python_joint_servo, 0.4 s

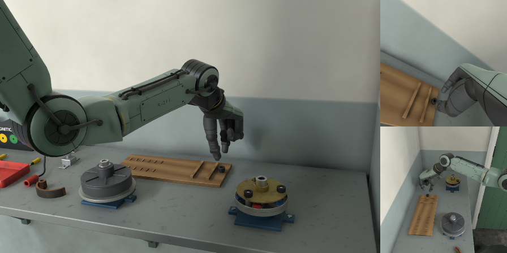R joints 36 16 81 11 -60 -18, 610 -314 75, 3 -1 -100, 94 -34 3, 12, tips 19 35 149, 20 79 150, 8 52 89, -14 48 79. Torso joints 818. Base. Camera -351 -447 493, 92 20 -34, 20 -98 -5
arm.servo_j([0.622, 0.283, 1.421, 0.195, -1.051, -0.310])
arm.gripper.move(0.012)
arm.move_thumb(0.019, 0.035, 0.149)
arm.move_index(0.020, 0.079, 0.150)
arm.move_middle(0.008, 0.052, 0.089)
arm.move_ring(-0.014, 0.048, 0.079)
torso.move(0.818)
base.move(0.000, 0.000, 0.000)

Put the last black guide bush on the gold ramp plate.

arm.servo_j([0.622, 0.287, 1.321, 0.207, -0.956, -0.334])
arm.move_index(0.020, 0.078, 0.150)
arm.move_ring(-0.014, 0.048, 0.080)
